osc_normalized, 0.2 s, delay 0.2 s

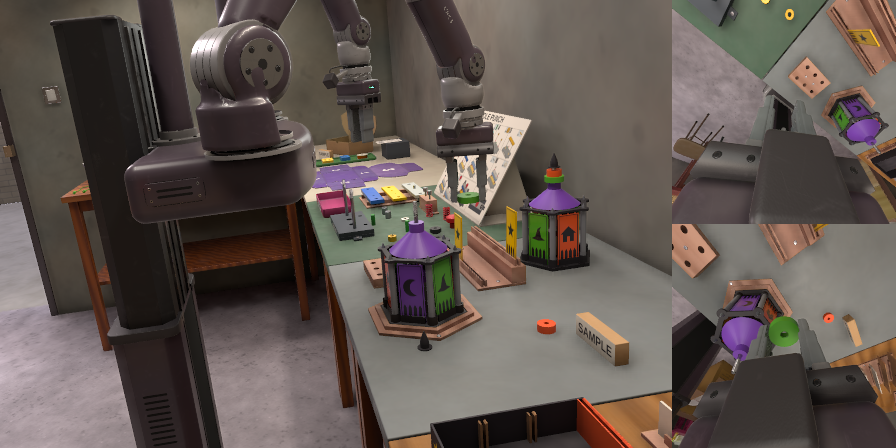R 423 18 215, 1 0 -100, 93 -37 1, 38. L 291 331 298, 0 0 -100, 52 -85 0, 26. Base. Camera 84 -974 475, 9 96 -27, 99 -13 -11

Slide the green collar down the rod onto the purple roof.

[-0.238, -0.034, 0.025, -0.003, -0.002, -0.040, 0.30, 0.000, 0.000, 0.000, 0.000, 0.000, 0.000, 0.44, 0.000, 0.000, 0.000]
